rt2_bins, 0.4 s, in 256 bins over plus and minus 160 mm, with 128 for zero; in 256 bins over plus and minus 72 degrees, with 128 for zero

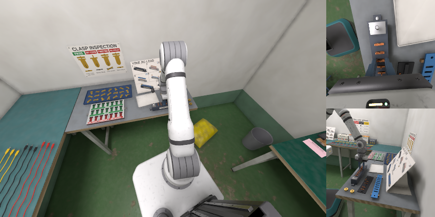R 572 -172 65, 0 0 -100, 98 -22 0, 25. Camera -7 116 766, 57 -28 -77, -44 -90 0

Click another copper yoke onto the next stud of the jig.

0 128 128 130 128 128 128 212
